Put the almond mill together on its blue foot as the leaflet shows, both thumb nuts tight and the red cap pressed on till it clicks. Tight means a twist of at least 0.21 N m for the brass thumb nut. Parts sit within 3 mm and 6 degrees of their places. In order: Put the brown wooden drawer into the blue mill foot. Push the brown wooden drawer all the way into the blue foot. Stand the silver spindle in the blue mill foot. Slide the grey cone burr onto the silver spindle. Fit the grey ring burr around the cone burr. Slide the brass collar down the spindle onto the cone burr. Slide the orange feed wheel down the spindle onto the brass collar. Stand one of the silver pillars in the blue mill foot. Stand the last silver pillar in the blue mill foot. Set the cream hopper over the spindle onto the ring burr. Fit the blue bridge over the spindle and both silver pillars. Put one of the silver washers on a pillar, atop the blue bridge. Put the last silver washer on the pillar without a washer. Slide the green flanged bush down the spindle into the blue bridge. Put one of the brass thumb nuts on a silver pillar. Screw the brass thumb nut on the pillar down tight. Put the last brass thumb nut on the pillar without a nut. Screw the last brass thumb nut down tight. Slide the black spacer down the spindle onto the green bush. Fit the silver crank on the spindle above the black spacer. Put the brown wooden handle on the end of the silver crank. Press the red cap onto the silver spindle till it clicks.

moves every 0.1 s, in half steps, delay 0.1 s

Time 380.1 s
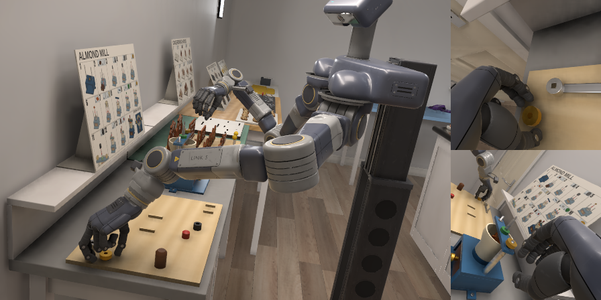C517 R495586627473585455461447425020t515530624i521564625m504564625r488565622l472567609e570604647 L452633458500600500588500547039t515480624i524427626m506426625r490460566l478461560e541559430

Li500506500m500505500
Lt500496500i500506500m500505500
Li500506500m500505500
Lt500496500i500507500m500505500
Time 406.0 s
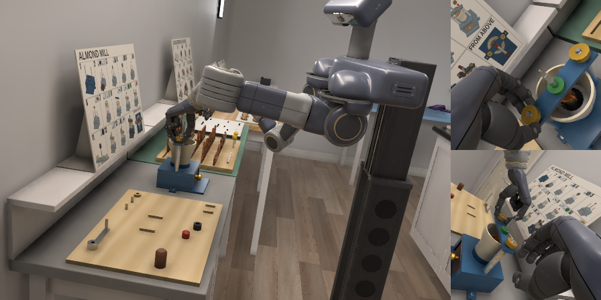C517 R495586628473585455461447425020t515530624i521564625m504564625r488565622l472567609e570604647 L478595574500600500584500446019t517472624i524437625m506439625r490457556l478458551e506539479

L504500500500542500500
L502500500500532500500
hold
L504500498500504500500
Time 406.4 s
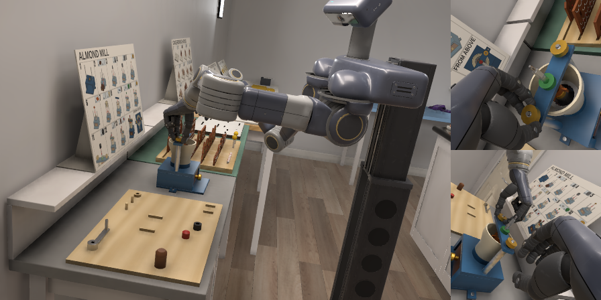C517 R495586627473585455461447425020t515530624i521564625m504564625r488565622l472567609e570604647 L478595574500600500568500427018t518471624i524437625m505440625r490457556l478458551e506542476

Lt497470488m500513494
hold
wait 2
Lt496470488
hold
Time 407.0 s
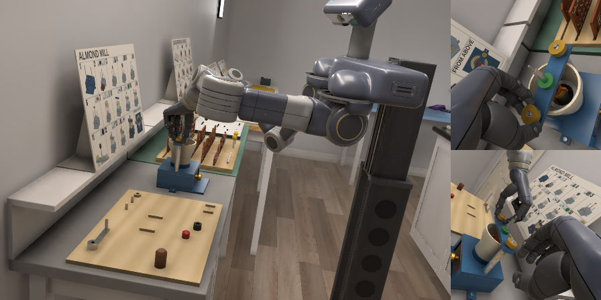C517 R495586628473585455461447425020t515530624i521564625m504564625r488565622l472567609e570604647 L478595574500600500568500426018t518471624i524437625m505440625r490457556l478458551e506542476

hold
Lt497485495i499509497m500507497
Lt501500500i500500501m500501500
Lt501501500i500498500m500499500
